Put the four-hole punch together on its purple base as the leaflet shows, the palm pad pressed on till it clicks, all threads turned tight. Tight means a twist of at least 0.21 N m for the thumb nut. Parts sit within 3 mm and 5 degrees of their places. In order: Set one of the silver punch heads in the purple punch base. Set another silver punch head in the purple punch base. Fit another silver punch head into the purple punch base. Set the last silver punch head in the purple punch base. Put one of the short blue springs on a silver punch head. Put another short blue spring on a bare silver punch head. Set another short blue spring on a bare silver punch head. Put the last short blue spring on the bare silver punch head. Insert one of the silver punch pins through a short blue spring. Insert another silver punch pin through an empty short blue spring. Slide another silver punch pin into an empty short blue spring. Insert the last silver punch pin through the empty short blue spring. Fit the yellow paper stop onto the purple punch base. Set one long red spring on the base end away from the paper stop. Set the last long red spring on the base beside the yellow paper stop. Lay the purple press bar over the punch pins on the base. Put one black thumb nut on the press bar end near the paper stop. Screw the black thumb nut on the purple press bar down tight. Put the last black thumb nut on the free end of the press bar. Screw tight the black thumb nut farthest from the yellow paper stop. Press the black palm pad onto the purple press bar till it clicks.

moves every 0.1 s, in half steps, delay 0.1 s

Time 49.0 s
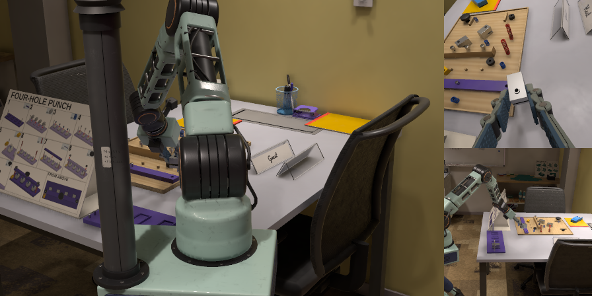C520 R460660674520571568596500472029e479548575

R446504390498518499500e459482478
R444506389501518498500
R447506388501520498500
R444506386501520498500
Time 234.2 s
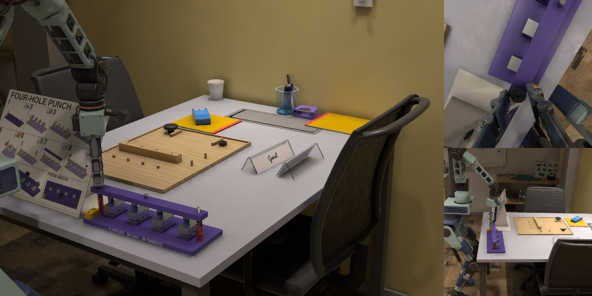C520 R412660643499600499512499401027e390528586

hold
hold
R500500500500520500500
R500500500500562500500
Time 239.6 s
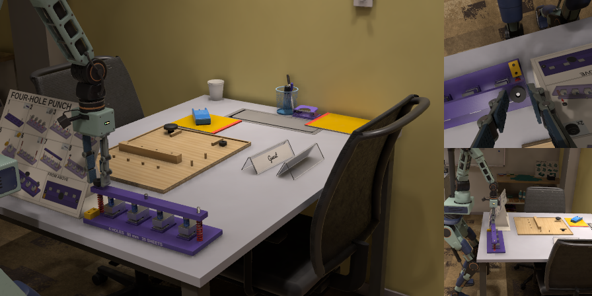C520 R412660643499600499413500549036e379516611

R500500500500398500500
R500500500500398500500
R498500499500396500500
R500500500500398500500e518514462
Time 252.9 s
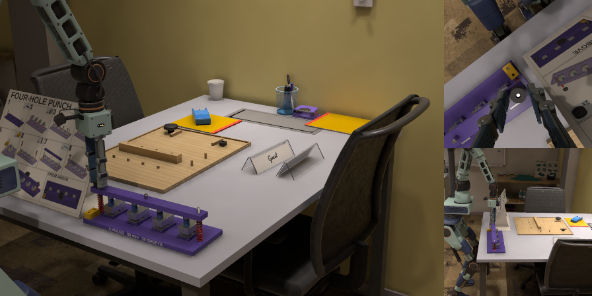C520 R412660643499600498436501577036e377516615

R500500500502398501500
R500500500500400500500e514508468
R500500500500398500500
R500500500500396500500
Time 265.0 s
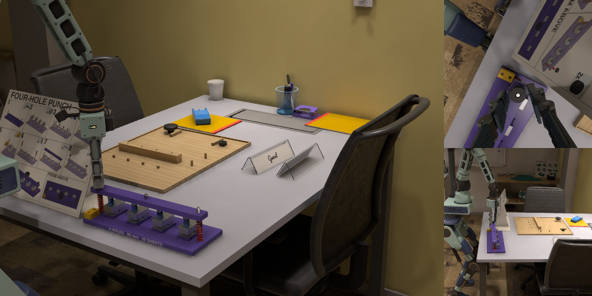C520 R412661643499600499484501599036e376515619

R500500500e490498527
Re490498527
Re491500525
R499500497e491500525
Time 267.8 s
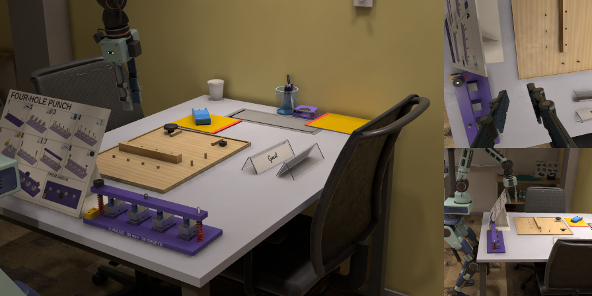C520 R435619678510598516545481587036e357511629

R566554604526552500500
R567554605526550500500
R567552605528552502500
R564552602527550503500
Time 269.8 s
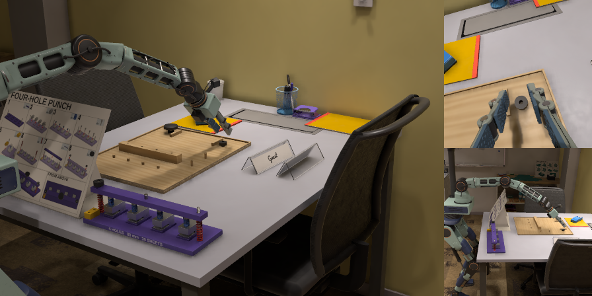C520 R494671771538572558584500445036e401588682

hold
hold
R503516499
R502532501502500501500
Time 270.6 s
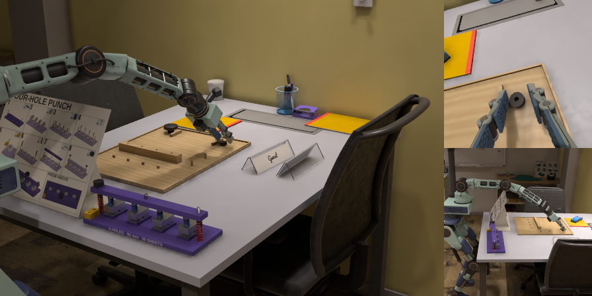C520 R494678771538571560584501446037e403595681

R516506487
R514506490
hold
hold
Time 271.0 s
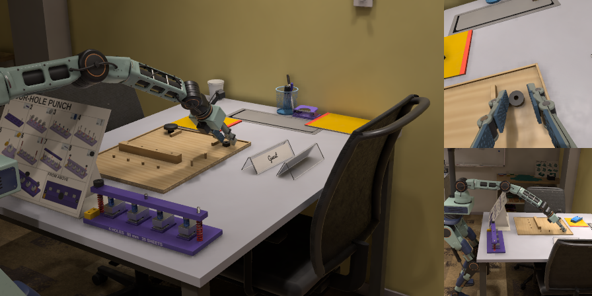C520 R497679769538571560584501446036e405597679

hold
R496506502500500500504
R492512504
R493512503
hold
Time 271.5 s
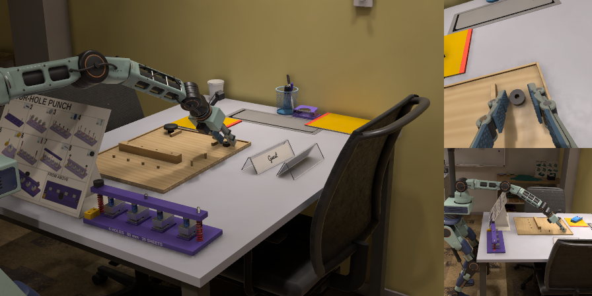C520 R496681770538571559584501446040e405598680

hold
hold
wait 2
R500500500498500499477
hold
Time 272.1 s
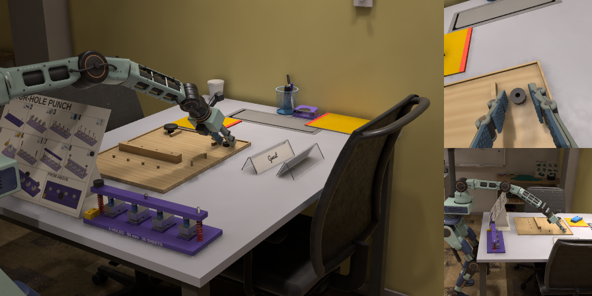C520 R496681770538571559584500446040e404598680

hold
hold
hold
hold
R500486500
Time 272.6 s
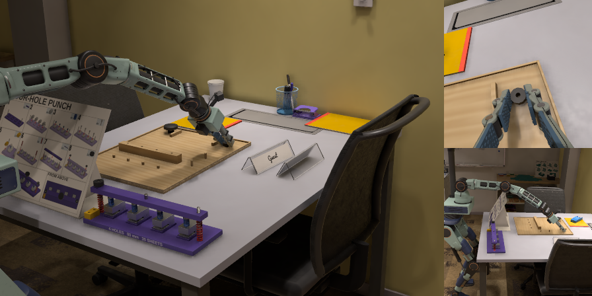C520 R496681770538571559584500446025e404598680

R499464497
R497440483493492496500
R494422458479482488500
R493426431466470482500
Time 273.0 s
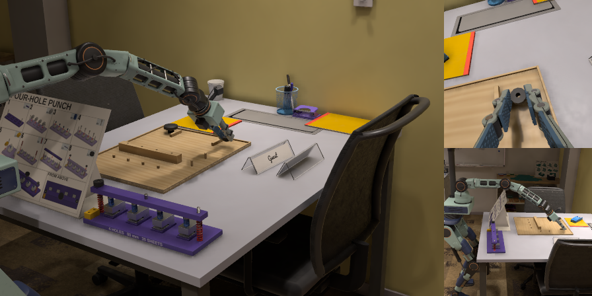C520 R496674768538571559585497448025e403590680

R491450408454458479500
R490480395449450479500e484438492
R490490392448446480500
R489492394449446483500
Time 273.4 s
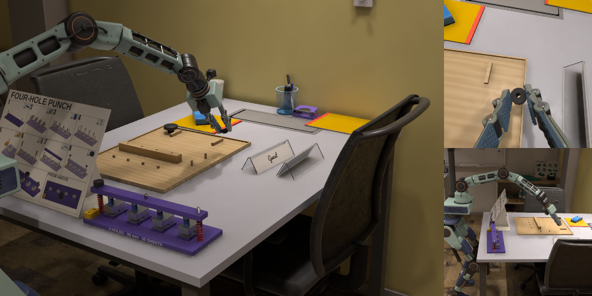C520 R494663750535581547594472479025e400571678

R491492391448444485500
R491492391450442489500
R490492388452440490500
R489492390454438494500
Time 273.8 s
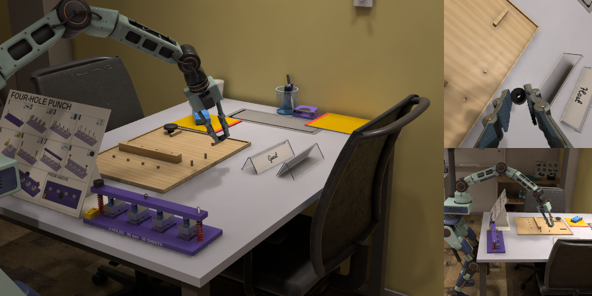C520 R492661727529591529587462530025e398561675

R490492392453440498500
R491494391453438502500
R491492391456438505500
R492492389457436507500
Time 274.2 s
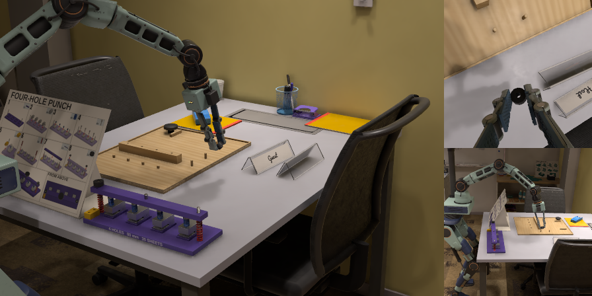C520 R489659704523597509561478576025e398555671

R490490388457436510500
R490492392460438514500
R490492392460436517500
R491492391461436520500
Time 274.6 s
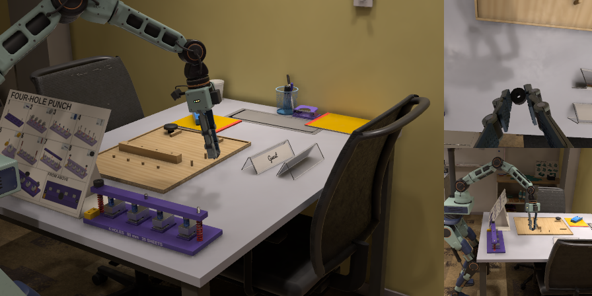C520 R487657680517598490519507598025e399551666

R491492391463438523500
R491490391463440526500
R490490392464440529500
R489490394466440533500
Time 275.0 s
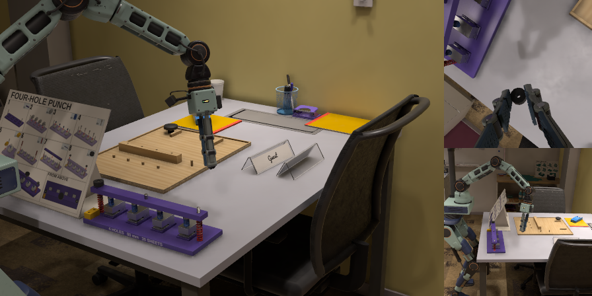C520 R485655657510595470469532590025e401549661

R489490394467442536500
R490492392469444539500e513506487
R489492394471446541500
R489490394471446543500
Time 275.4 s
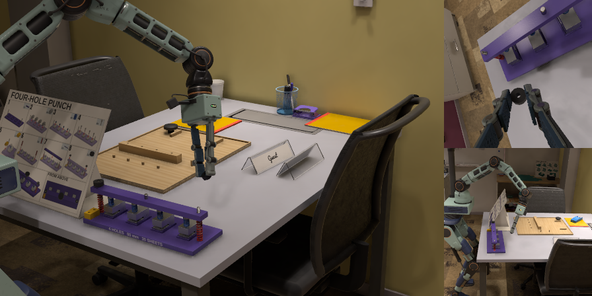C520 R482653633503587451426535557025e404549657

R489490394472448546500
R491496401475452548500
R491506415479462543500
R492516440485472531500
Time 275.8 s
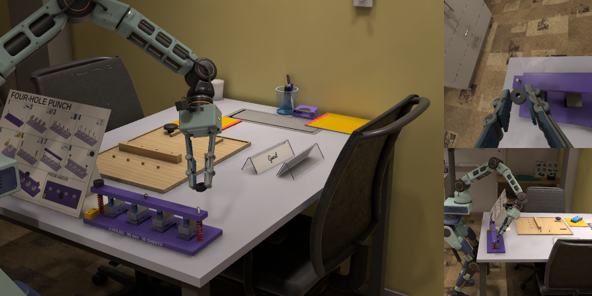C520 R480651611497576435402512518025e408550652

R496526473
R501524496
R501512503500500500500
hold
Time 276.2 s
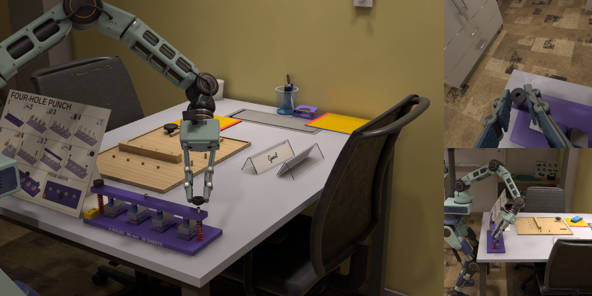C520 R479655603496571429400499505025e411554652

R500500500
hold
hold
R500504500498500499500
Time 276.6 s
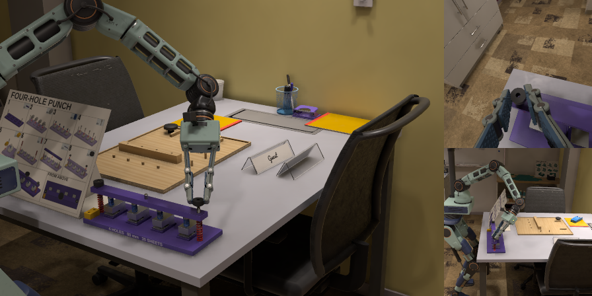C520 R479656603495571430400499505025e411554651

R498506499
R500508500
R500508500
R500508500
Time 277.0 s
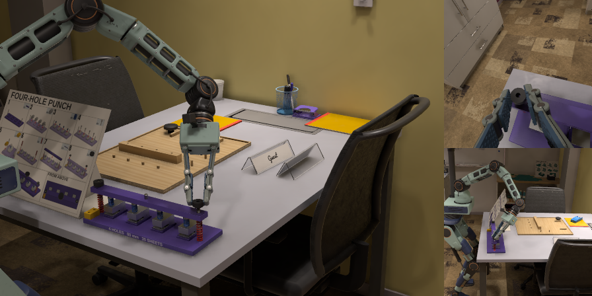C520 R479657603496570429400499505025e412555652

R500510500
R500510500
hold
R500502500
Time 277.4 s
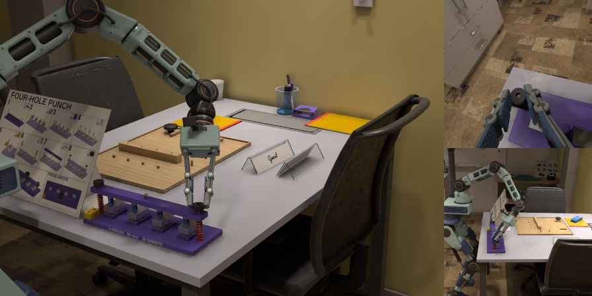C520 R479659603496570429400499505025e412556652

hold
hold
R500502500500500500515
hold
hold
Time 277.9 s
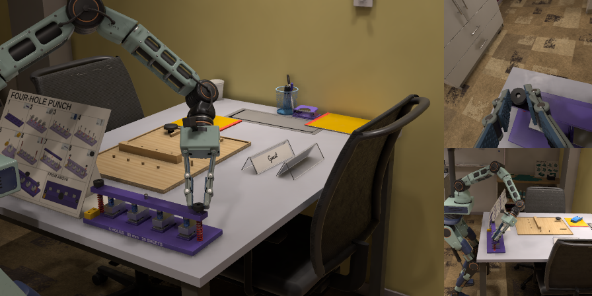C520 R479659603496570429400499505028e412557652

hold
R500500500504500501500
R500500500512500501500
R499498497524500499500
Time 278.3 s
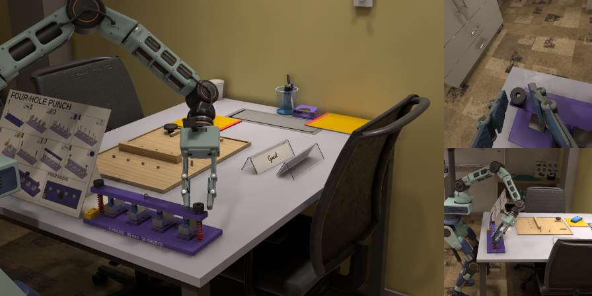C520 R479659603496571430400499505040e412556652

R499498494535500497500
R499498494543500497500
R501498496547500498500
R502498494549500499500
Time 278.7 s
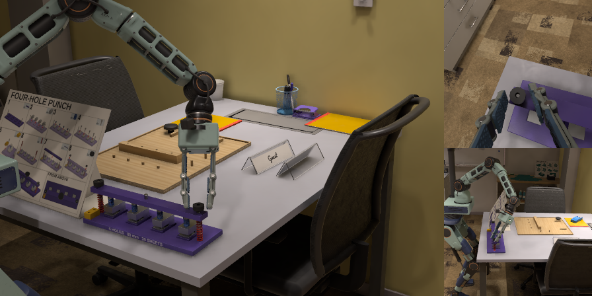C520 R479659602497586448400499505040e411546640

R500500493549500499500
R499502494547500498500
R501500496543500497500
R502500497533500498500
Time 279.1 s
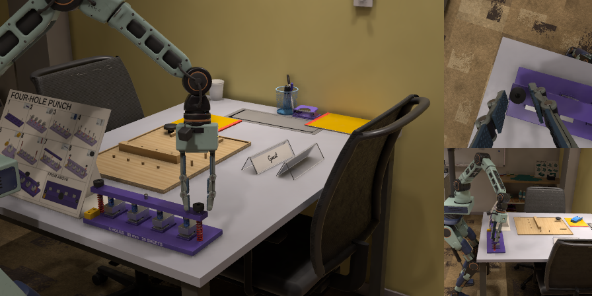C520 R478660601498598481400499504040e409539619

R499500497522500500500
R500500500512500501500
hold
R500502500
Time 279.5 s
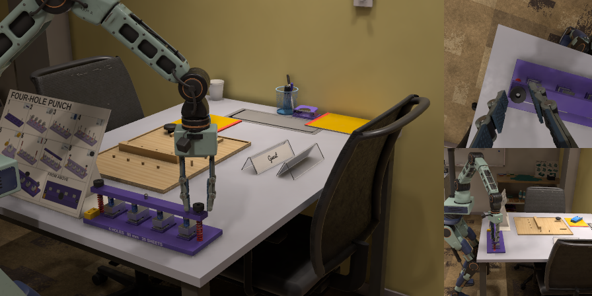C520 R479659600499600499400499504040e409538609

hold
hold
R498500499500500500477
hold
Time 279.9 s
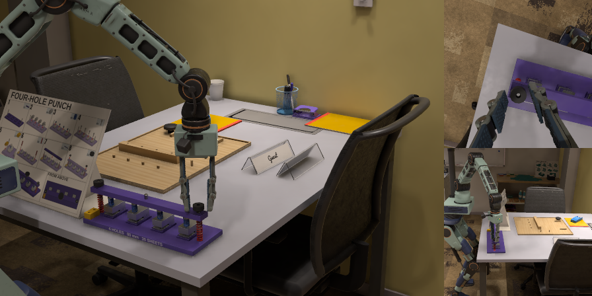C520 R479660600499600499400499504040e409538609

hold
hold
hold
hold
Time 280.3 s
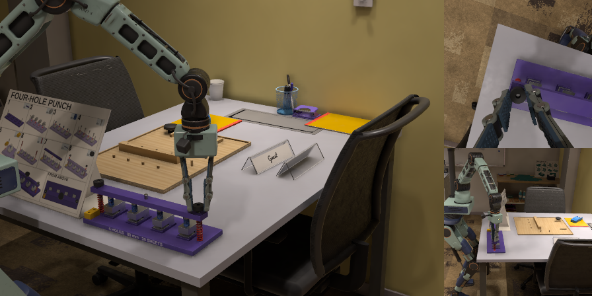C520 R479660600499600499400499504025e409538609

R500502500
hold
R500504500
hold
R500502500500522500500
R500502500500558500500
R500502500500584500500
R500502500500590500500
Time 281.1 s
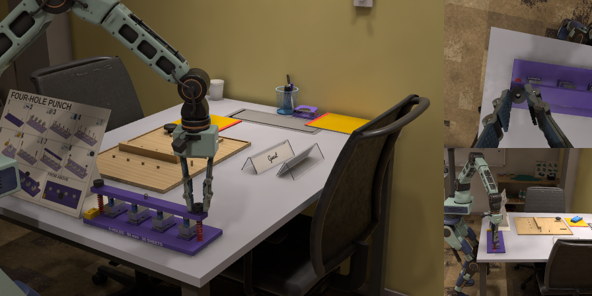C520 R479660600499600500403499524025e409538610

R500502500500592500500
R500502500500592500500
R500502500500592500500
R500502500498590499500
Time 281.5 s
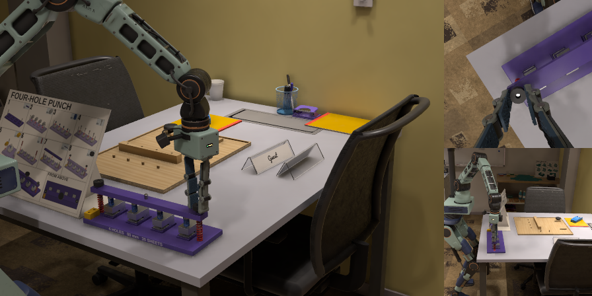C520 R479660600499600500441499581025e410539616

R500502500497592501500
R500504500499592502500
R501502498500590500500
R501502498498590499500
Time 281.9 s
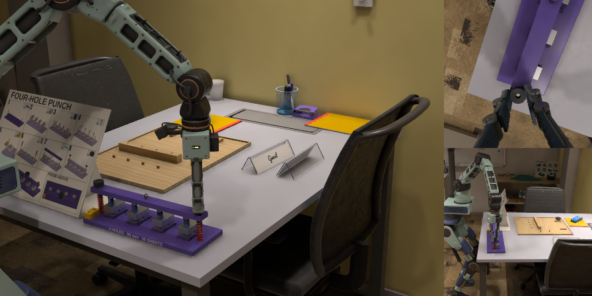C520 R479660601499600500506500600025e410540622

R501502498498592499500
R501502498498592499500
R499502497497592501500
R499502497497592501500
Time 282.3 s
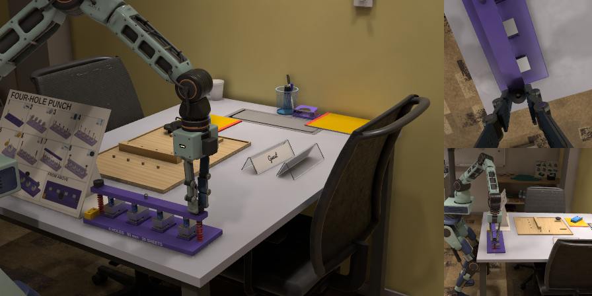C520 R479660601499600500568500574025e411542628

R499502497497592501500
R499500497497590501500
R499502497497592501500
R498502496497592501500
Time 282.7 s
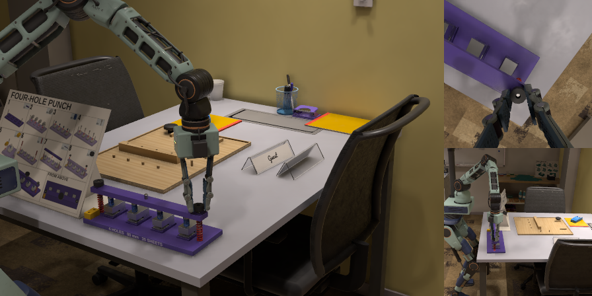C520 R479660601499600500599501514025e412545634

R498502496497590501500
R498500496497592501500
R498500496497590501500
R498502496499590502500
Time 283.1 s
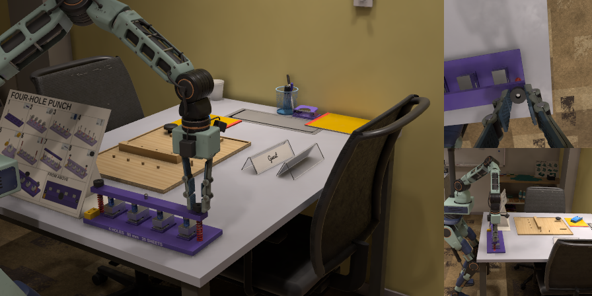C520 R479660601500600500585501447025e413548640

R497502498499592502500
R497502498497580501500
R497502498497546501500
hold
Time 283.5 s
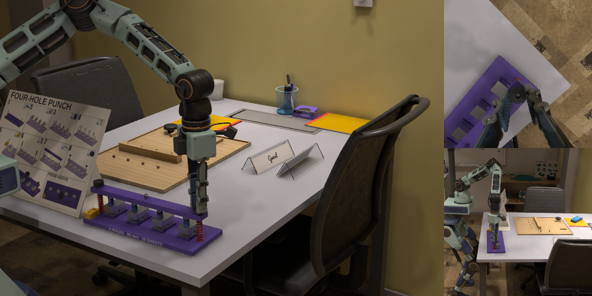C520 R479660601500600500535501406025e413552645

hold
R500500500500500500511
hold
hold
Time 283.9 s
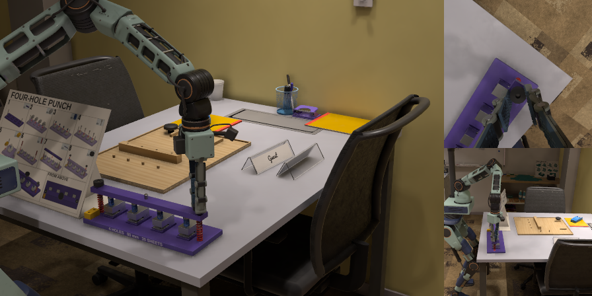C520 R479660601500600500528500404029e413553645

hold
R500500500500498500500
R498500499499468502500
R497500498499426502500
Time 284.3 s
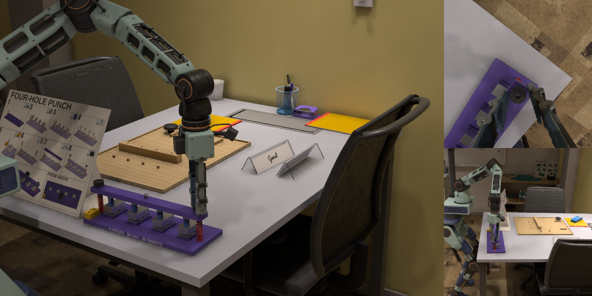C520 R479660601500600500528500404036e413553645

R498500499500400500500
R498500499502396501500
R500498500502396501500
R502498501500396500500
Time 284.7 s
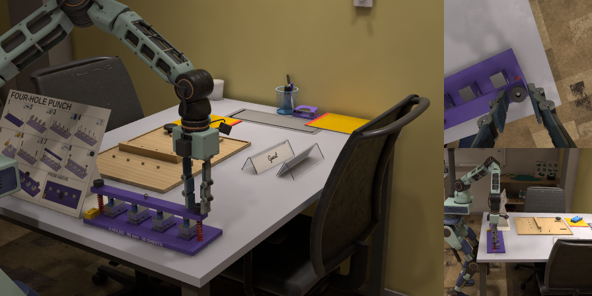C520 R478660600499600500581501442036e413548640

R500500500500396500500
R500500500502396501500
R500500500502396501500
R502498501502398501500
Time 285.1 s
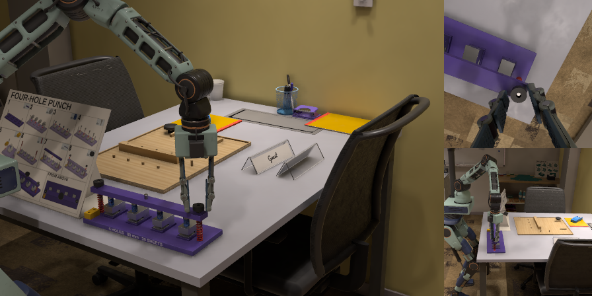C520 R478660600499600500599501517036e412544633

R500500500502396501500
R501500498501396498500e496488473
R500500500501396498500
R499498502500398500500
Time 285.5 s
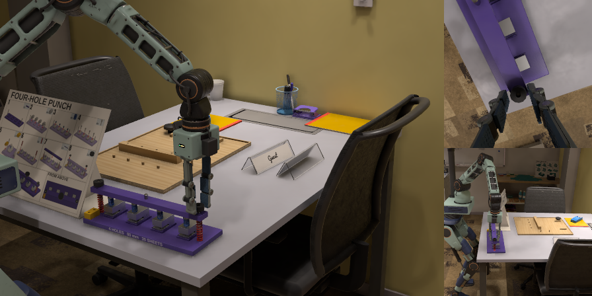C520 R479660600499600500558501581036e411541626

R500498500502398501500
R500500500502396501500
R500500500500396500500
R500498500500396500500
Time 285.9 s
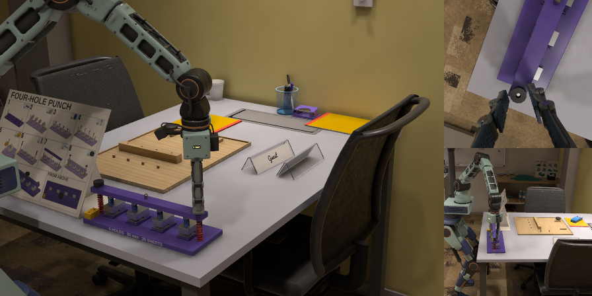C520 R479659600499600500483500599036e410539619

R500498500500396500500
R502500501500398500500
R502500501502398501500
R500500500502398501500
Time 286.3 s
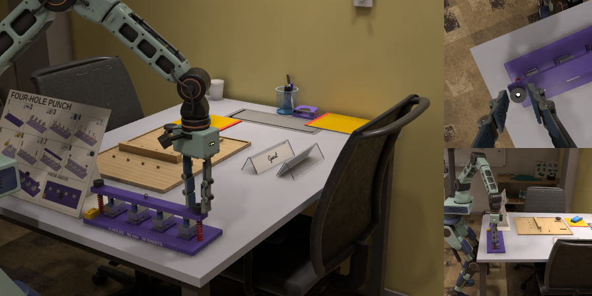C520 R479659600499600499418500558036e409538612

R498500499500398500500
R500500500501398498500
R500500500500396500500
R500500500500396500500
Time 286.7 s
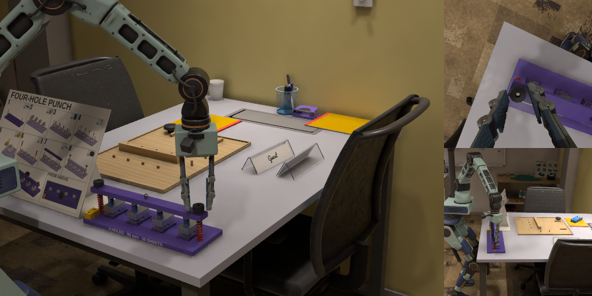C520 R479659600499600500401499484036e408538605

R501500503502396501500
R500500500502398501500
R501500498501428498500
R500498500501470498500
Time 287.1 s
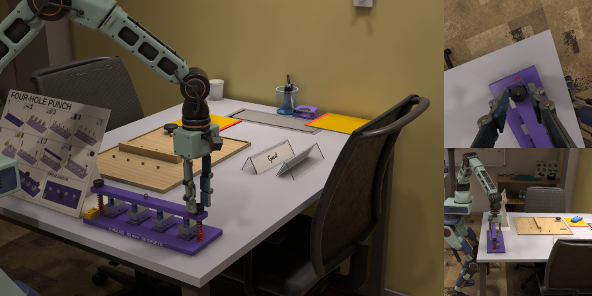C520 R479659601499600500442499419036e408539598

R499498502500494500500
R500500500
R500500500500502500481
hold
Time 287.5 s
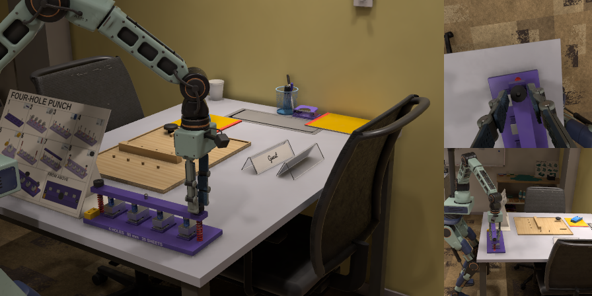C520 R479659601499600500454499411036e407539597

R500500500500500500500
hold
R500500500500502500500
R500500500500532500500
